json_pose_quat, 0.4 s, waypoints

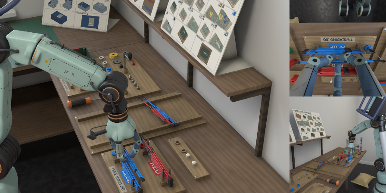R 359 -152 89, 6 -1 -100, 49 87 2, 15, tips 0 -13 146, 11 4 145, -19 11 148. Base. Camera 73 -1149 952, 29 80 -53, 93 -36 -4
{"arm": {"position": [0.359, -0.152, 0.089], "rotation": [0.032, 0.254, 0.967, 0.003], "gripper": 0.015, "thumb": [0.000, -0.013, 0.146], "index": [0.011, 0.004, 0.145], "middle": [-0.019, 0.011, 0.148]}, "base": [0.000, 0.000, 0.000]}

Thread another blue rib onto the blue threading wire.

{"arm": {"position": [0.359, -0.152, 0.080], "rotation": [0.032, 0.254, 0.967, 0.001], "gripper": 0.001, "thumb": [0.000, -0.009, 0.144], "index": [0.006, 0.006, 0.144], "middle": [-0.010, 0.005, 0.144]}}
